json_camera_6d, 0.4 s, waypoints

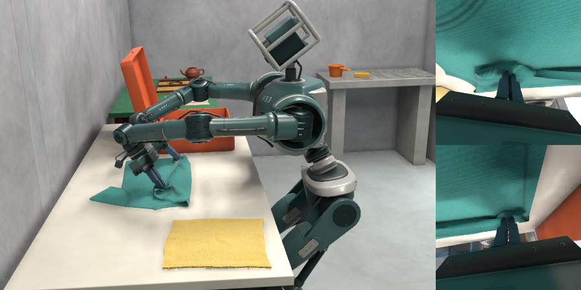R -163 45 2036, 68 67 29, -12 -30 95, 4. L -198 133 1755, 55 81 19, 33 -42 84, 4. Base. Camera 688, -3 -95 -31
{"right": {"position": [-0.163, 0.045, 2.036], "rotation": [-0.720, 0.682, 0.128, -0.116, -0.300, 0.947], "gripper": 0.004}, "left": {"position": [-0.198, 0.133, 1.755], "rotation": [-0.767, 0.401, 0.502, 0.333, -0.420, 0.844], "gripper": 0.004}, "base": [0.000, 0.000, 0.000]}

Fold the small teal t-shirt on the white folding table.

{"right": {"position": [-0.155, 0.034, 2.033], "rotation": [-0.727, 0.674, 0.134, -0.107, -0.304, 0.947], "gripper": 0.004}, "left": {"position": [-0.181, 0.113, 1.750], "rotation": [-0.766, 0.400, 0.503, 0.335, -0.420, 0.844], "gripper": 0.002}, "base": [0.000, 0.000, 0.000]}
